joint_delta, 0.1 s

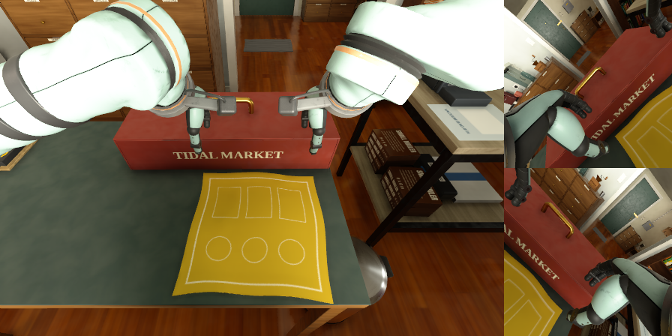R joints 139 63 -103 115 -125 79 -117, 575 -100 142, 2 0 -100, 100 0 2, 53, tips 13 7 104, 18 72 105, 3 72 105. L joints 99 53 -51 113 102 -123 116, 577 90 141, 2 0 -100, -100 0 -2, 52, tips 12 -7 104, 18 -72 106, 3 -72 105. Torso joints 94. Base. Head 0 28. Camera 267 1 402, 66 0 -75, 0 -100 0

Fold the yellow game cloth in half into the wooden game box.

R501503500507498502504500t500500500i500500500m500500500 L501502498507502499507501t500500500i500500500m500500500 B500500500
